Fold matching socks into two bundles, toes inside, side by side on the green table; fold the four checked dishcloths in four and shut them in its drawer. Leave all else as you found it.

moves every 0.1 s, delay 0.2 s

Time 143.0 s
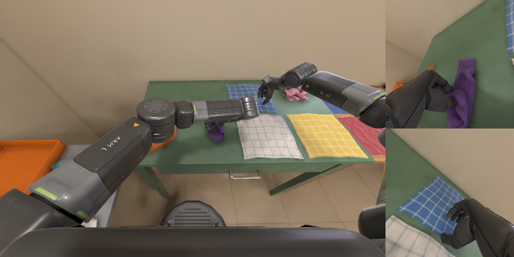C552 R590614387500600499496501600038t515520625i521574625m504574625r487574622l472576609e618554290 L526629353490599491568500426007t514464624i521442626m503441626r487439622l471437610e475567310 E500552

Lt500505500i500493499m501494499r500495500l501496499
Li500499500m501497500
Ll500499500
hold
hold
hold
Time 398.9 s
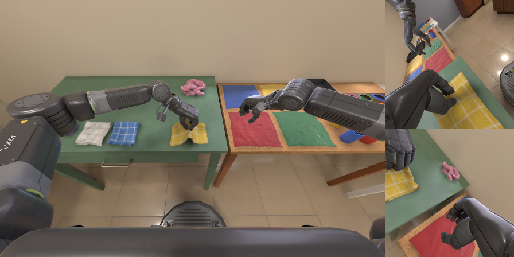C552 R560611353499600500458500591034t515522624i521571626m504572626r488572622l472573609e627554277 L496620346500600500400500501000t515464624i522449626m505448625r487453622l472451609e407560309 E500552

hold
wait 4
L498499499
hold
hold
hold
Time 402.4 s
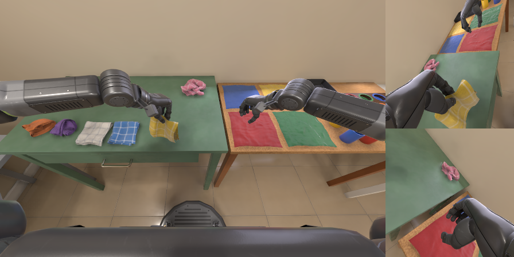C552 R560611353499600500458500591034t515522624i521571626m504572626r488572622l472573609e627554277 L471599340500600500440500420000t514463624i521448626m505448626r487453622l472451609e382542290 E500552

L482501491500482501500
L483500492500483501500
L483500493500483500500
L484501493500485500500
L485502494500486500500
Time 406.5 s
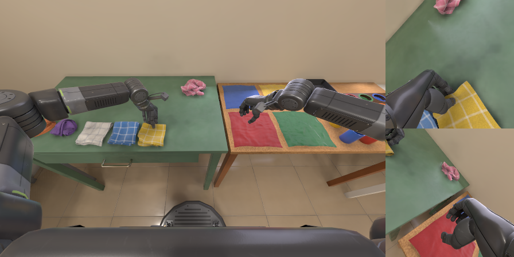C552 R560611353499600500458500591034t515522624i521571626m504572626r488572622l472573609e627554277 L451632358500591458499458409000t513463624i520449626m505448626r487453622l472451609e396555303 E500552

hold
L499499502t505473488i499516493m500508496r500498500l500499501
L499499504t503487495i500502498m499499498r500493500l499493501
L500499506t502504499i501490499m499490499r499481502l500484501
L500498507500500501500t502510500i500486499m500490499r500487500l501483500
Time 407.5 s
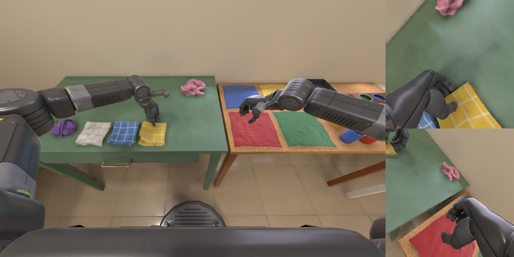C552 R560611353499600500458500591034t515522624i521571626m504572626r488572622l472573609e627554277 L451632364499591458500458409025t515473624i521433625m504433625r488434622l473432610e400556306 E500552

L500496509t500499500
L499496508
L500495508
L500495507
L500495506
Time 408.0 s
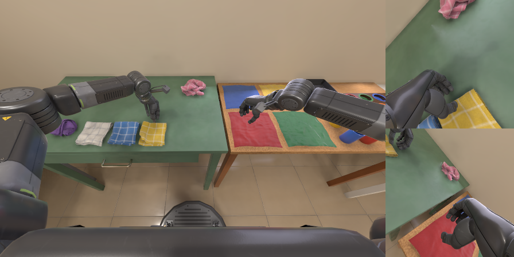C552 R560611353499600500458500591034t515522624i521571626m504572626r488572622l472573609e627554277 L451630370499591458500458409024t515473624i521433625m504434625r488433622l473432610e403556308 E500552

hold
hold
L499499499
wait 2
L499488502504500500500t500505500i500495500m500495500r500495499l500494500e497491499
L498478506507500499500e493486497
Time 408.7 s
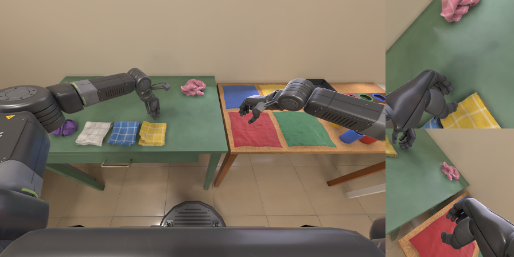C552 R560611353499600500458500591034t515522624i521571626m504572626r488572622l472573609e627554277 L451629371499591458500458409024t515473624i521433625m504434625r488433622l473432610e404556308 E500552

L499471510510500499500r500496500
L501473512511500499500
L504474516514502499500
L506478519514504498500
L509481522515507498500
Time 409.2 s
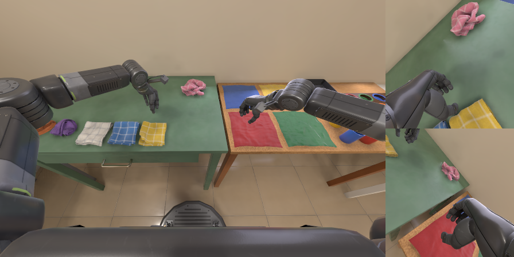C552 R560611353499600500458500591034t515522624i521571626m504572626r488572622l472573609e627554277 L452618377500597474498474403034t515477624i521428625m504429625r488428622l472426610e401550307 E500552

L511484523515509499500
L511489522514509499500
L510493520512508499500
L506497512507506500500
hold
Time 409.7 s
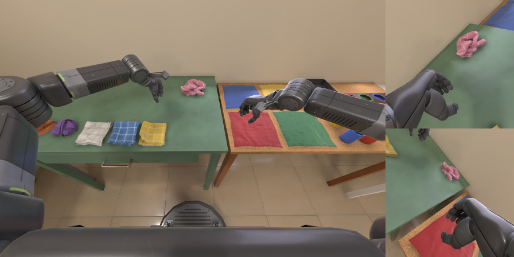C552 R560611353499600500458500591034t515522624i521571626m504572626r488572622l472573609e627554277 L457611390500600498484498401034t515477624i521428625m504429625r488428622l472426610e401550307 E500552

hold
hold
L499499499 B504502500
B514508500
B527516499
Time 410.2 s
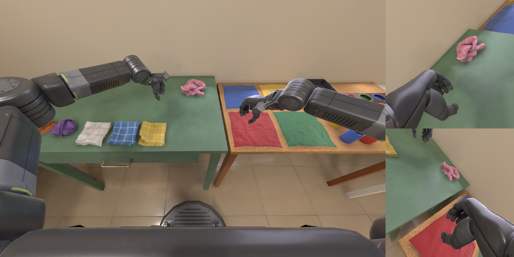C552 R560611353499600500458499591034t515522624i521571626m504572626r488572622l472573609e627554277 L458610392500600500482500402034t515477624i521428625m504429625r488428622l472426610e402550308 E500552

B538523499
B545527499
B545527499
B539523499
L503495495501500500500 B528517499
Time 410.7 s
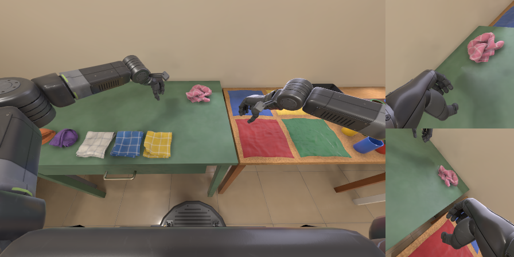C553 R560611353500600500458500591034t515522624i521571626m504572626r488572622l472573609e628554276 L458612391500600500482500402034t515477624i521428625m504429625r488428622l472426610e403550306 E500552

L504494493 B513508500
hold
hold
hold
hold
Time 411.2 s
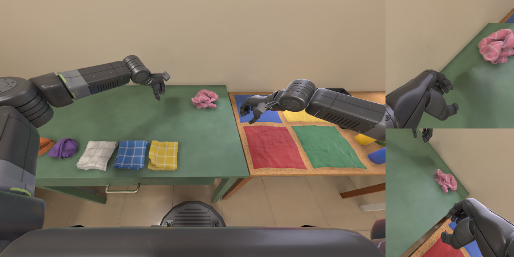C552 R561610352499600500458499591034t515522624i521571626m504572626r488572622l472573609e628554276 L458610390500600501482501402034t515477624i521428625m504429625r488428622l472426610e401550307 E500552

hold
hold
hold
hold
hold
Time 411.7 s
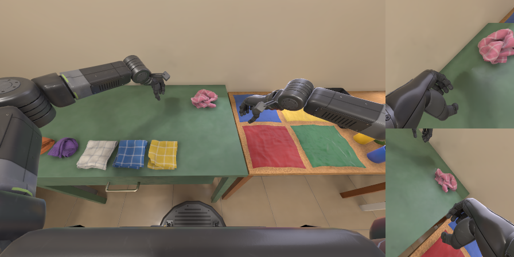C552 R560611353499600500458500591034t515522624i521571626m504572626r488572622l472573609e628554276 L458611391500600500482500402034t515477624i521428625m504429625r488428622l472426610e402550307 E500552

hold
R498499509500502500500 L504499502
R495499519500503500500 L510500503
R494499526500504500500 L514500505
R494499528500505500500 L515499505
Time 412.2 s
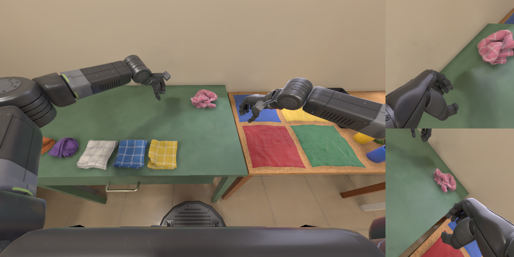C552 R560611357499600500460500592034t515522624i521571626m504572626r488572622l472573609e626555280 L460611392500600500482500402034t515477624i521428625m504429625r488428622l472426610e404551309 E500552

R494499531500506500500 L518498506
R493499534500506499500 L519498506
R492499535501506499500 L519499506
R492498536501506500500e476499527 L519499506
R493498535501506500500 L519499507
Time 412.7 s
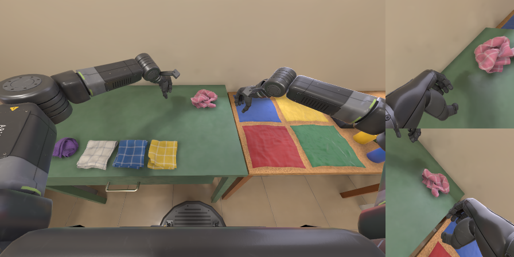C552 R556611373500600499469500595034t515522624i521571626m504572626r488572622l472573609e617556291 L469611395500600500482500402034t515477624i521428625m504429625r488428622l472426610e412551312 E500552

R493498535501506500500 L519499507
R493499533500506499500 L518498506
R494499530500505499500 L517499505e520498506
R494498526501505500500 L515499504
R495498522501504500500 L512498503500500500500
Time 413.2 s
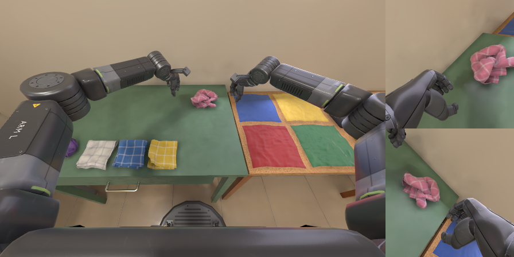C552 R553611391500600499479501598034t515522624i521571626m504572626r488572622l472573609e604556303 L479611399500600500482500402034t515477624i521428625m504429625r488428622l472426610e422552316 E500552

R496499513 L507498501
L502499500
hold
hold
R500499499
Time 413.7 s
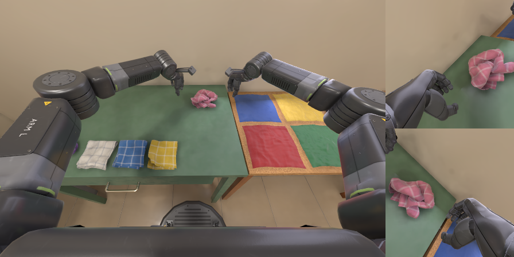C552 R552611397500600500482500598034t515522624i521571626m504572626r488572622l472573609e598556306 L482611400500600500482500402034t515477624i521428625m504429625r488428622l472426610e426552316 E500552

R500499499500501500500
hold
hold
hold
L506499499500498500500t500507500i500494500m500494500r500494500l500494500
L512499500500497500500t500511500i500489500m500489500r500489500l500491500
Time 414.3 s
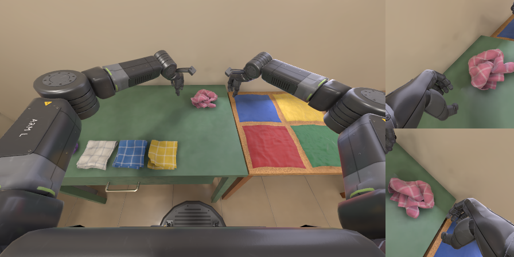C552 R552611397500600500483500599034t515522624i521571626m504572626r488572622l472573609e598557306 L482611400500600500482500402034t515477624i521428625m504429625r488428622l472426610e426552317 E500552

L517500501500496500500
L517501502501495500500l500495499
L518503501501495500500
L517505500500495500500
L516506500500496500500
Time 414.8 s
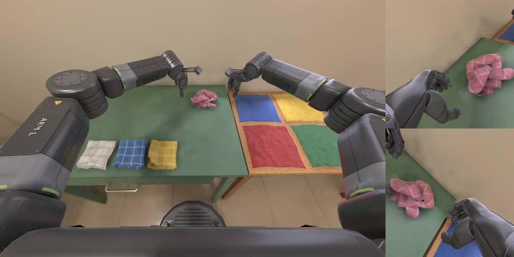C552 R552611397500600500483500599034t515522624i521571626m504572626r488572622l472573609e598556306 L489612401500600500488500401055t515488624i521418625m504418625r488417622l472416609e434553318 E500552

L515507500500496500500
L514510499500495500500
L513513499500495500500
L510516499501496500500
L506518499501497500500
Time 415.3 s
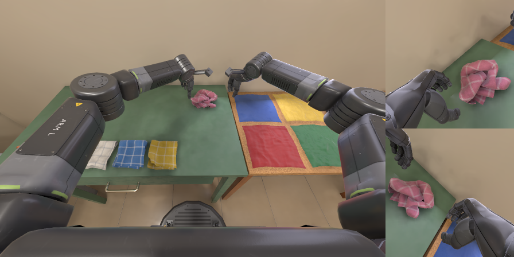C552 R552611397500600500483500599034t515522624i521571626m504572626r488572622l472573609e598556306 L497616402500600500497500400056t515488624i521418625m504418625r488417622l472415609e444556318 E500552

L502518498
L500516498
L499514499500500500500
L499512499
hold
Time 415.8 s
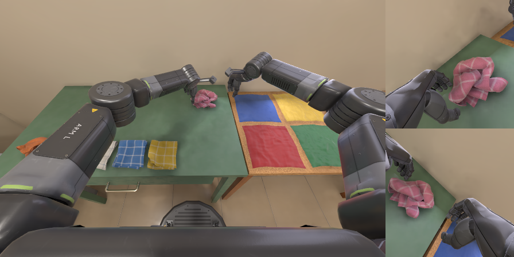C552 R552611397500600500483500599034t515522624i521571626m504572626r488572622l472573609e598556306 L500625402500600500500500400056t515488624i521418625m504418625r488417622l472415609e449561318 E500552

hold
L499498499
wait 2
L499499498
Le503497501
hold
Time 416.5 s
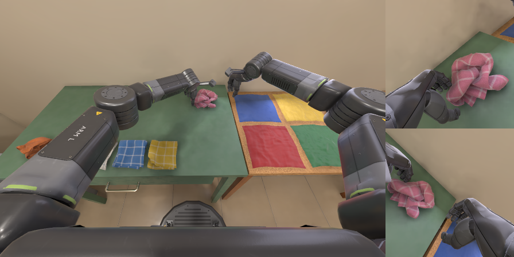C552 R552611397500600500483500599034t515522624i521571626m504572626r488572622l472573609e598556306 L500628402500600500500500400056t515488624i521418625m504418625r488417622l472415609e449563317 E500552

hold
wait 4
L498499498
hold
hold
L499498499
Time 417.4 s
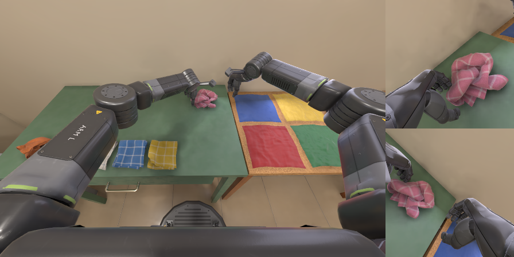C552 R552611397500600500483500599034t515522624i521571626m504572626r488572622l472573609e598556306 L500628401500600500500500400056t515488624i521418625m504418625r488417622l472415609e449561318 E500552

hold
Lt500494500i500505500m500505500r500505500l500506500
L500499498
Li500505500r500505500l500506500
L500500498t500496500i500504500m500504500r500505500l500506500
L500500498t500497500i500504500m500504500r500505500l500506500
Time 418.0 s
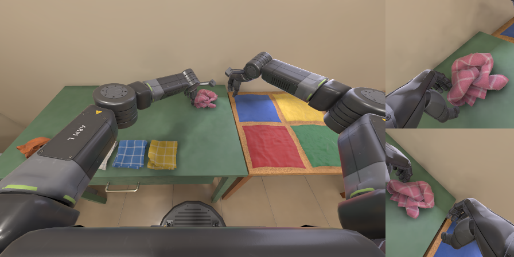C552 R552611397500600500483500599034t515522624i521571626m504572626r488572622l472573609e598556306 L500628401500600500500500400046t515483624i521422625m504422625r488422622l472421609e449561318 E500552

L500500498500501500500t500497500i500504500m500504500r500505500l500506500
L500500498t500497500i500504500m500504500r500506500l500506500
Lt500497500i500504500m500504500r500506500l500505500
Lt500496500i500503500m500504500r500506500l500505500
Li500504500m500504500r500506500l500505500
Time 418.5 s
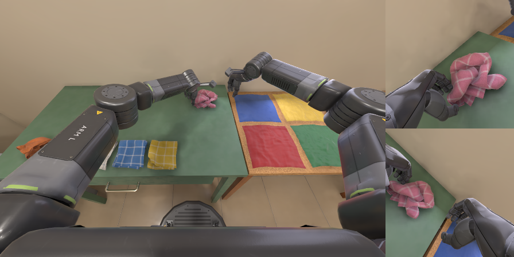C552 R552611397500600500483500599034t515522624i521571626m504572626r488572622l472573609e598556306 L501629401500600500499500400035t515479624i521429625m504429625r488431622l472431609e450562318 E500552

Lt500496500m500504500r500506500l501505500
Lt500496500i500504500m500504500r500506500l501505500
Lt500496500i500503500m500504500r500506500l500504500
Lt500496500i500504500m500504500r500506500l500504500
Lt500496500i500504500m500504500r500506500l500504500
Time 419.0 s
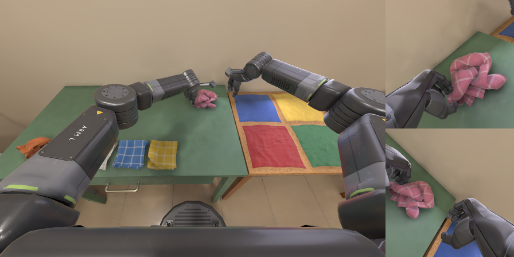C552 R552611397500600500483500599034t515522624i521571626m504572626r488572622l472573609e598556306 L501629401500600500499500400023t515473624i521434625m504435625r488441622l472439609e450562318 E500552

Lt500496500i500504500m500504500r500506500l500504500
Lt500496500i500504500m500504500r500506500l500504500
Lt500496500i500504500m500504500r500506499l500504500
Lt500495500i500504500m500504500r500506499l500505500
Lt500495500i500504500m500504500l500505500
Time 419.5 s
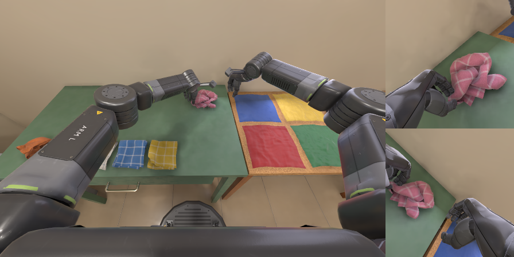C552 R552611397500600500483500599034t515522624i521571626m504572626r488572622l472573609e598556306 L501629401500600500499500400012t515467624i521440625m504441625r488450622l472445609e450562318 E500552

Lt500495500i500504500m500504500l500505500
Lt500495500i500505500m500505500
Lt500494500i500505500m500505500
Lt500494500i500505500m500505500
Lt500494500i500506500m500505500
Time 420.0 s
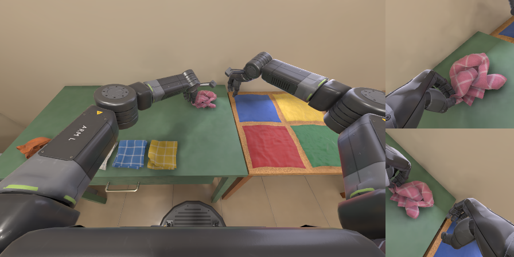C552 R552611397500600500483500599034t515522624i521571626m504572626r488572622l472573609e598556306 L501629401500600500499500400000t515461625i521446626m504448625r488453621l472451609e450562318 E500552

Lt500492499i500507498m500505499
Lt500490496m500503498
Lt501476491i498512495m501506496
Lt503465485i498517493m501509496
Lt504463483i498518492m501509495
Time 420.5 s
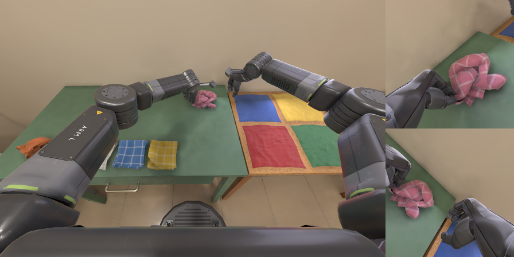C552 R552611397500600500483500599034t515522624i521571626m504572626r488572622l472573609e598556306 L501629401500600500499500400000t515462626i521449626m504451625r488454621l472451609e450562318 E500552

hold
hold
Lt504465484m500509495
hold
R499497499 L499494498
R500495499501500500500 L499487498501500500500
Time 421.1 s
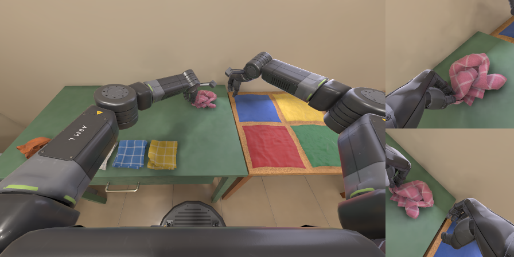C552 R552611397500600500483500599034t515522624i521571626m504572626r488572622l472573609e598556306 L501629401500600500499500400000t515460626i521447626m504452625r488454621l472451609e450562318 E500552

R500493498502499500500 L499480497502500500500
R501493497 L499478496502500500500
R501493496501499500500 L498476496503500500500
R500493495502499500500 L498475496503500500500
R500492495502499500500 L498474495503500499500
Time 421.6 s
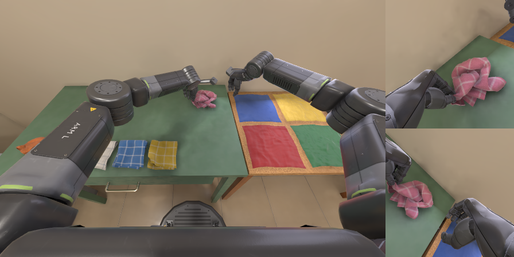C552 R553609397500600501482499598034t515522624i521571626m504572626r488572622l472573609e600556305 L501622401500600502499502400000t515459626i521447626m504452625r488454621l472451609e445557318 E500552

R500492495502498500500 L498474494503500499500
R500492494503498500500 L498473493504500500500e489483500
R500492492503497501500 L498472493504500500500e489481499
R501492490503497501500 L498471492504500500500
R500492488504496501500 L497470491505501499500
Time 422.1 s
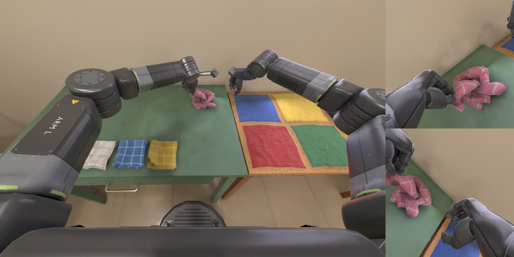C552 R553606394499600506479494598034t515522624i521571626m504572626r488572622l472573609e604555303 L500608398500600510499510400000t515459626i521447626m504452625r488454621l472451609e439549319 E500552

R500492485504495501500 L497470489506502499500
R499493482505493502500e516498487 L497470488506503499500
R499493479505492502500 L497470486506504500500
R500493477505491502500 L497470485507504500500
R499493476506491502500 L497470484507504499500e482483494
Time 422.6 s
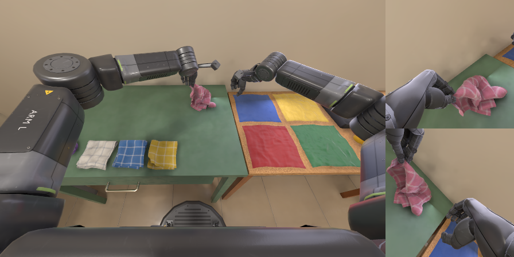C552 R554602387496599513469486594034t515522624i521571626m504572626r488572622l472573609e612554296 L499593394502598519496520402000t515459626i521447626m504452625r488454621l472451609e430541317 E500552

R498493475506490503500 L496470484507505499500
R498493475506490503500 L495470484507505500500
R498494475506490503500 L496471483508504500500
R498493475506490503500 L496471483508504499500
R498493476506490503500 L496471484508504499500
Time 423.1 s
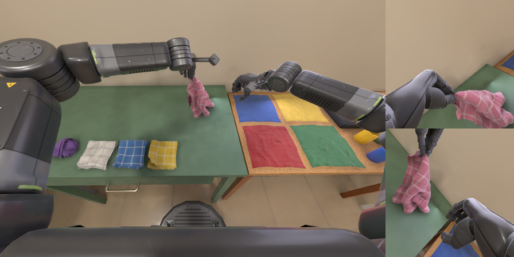C552 R553600376488597523455474585034t515522624i521571626m504572626r488572622l472573609e622555285 L498578387504595532488533406000t515459626i521447626m504452625r488454621l472451609e420534314 E500552

R497494477506491504500 L496472484507504499500e486488492
R496494478506492504500 L496472484507504498500e486487491
R496494479505492504500 L496474484507503498500
R496494480505492504500 L496474485507503498500
R496494481505493505500 L496475485507503499500
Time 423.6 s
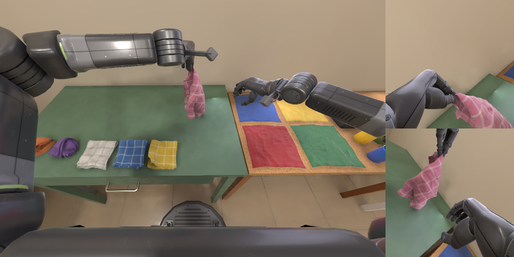C552 R552597366479593530445463575034t515522624i521571626m504572626r488572622l472573609e628556275 L497565380508590543483544412000t515459626i521447626m504452625r488454621l472451609e412528310 E500552

R495495482506493505500 L496476485507503499500
R495495482505492505500 L496477485507502498500
R495495483505492505500 L496478485507502498500e490492492
R495495483504493505500 L496480486507502498500
R495496484504494504500 L496481487506502499500
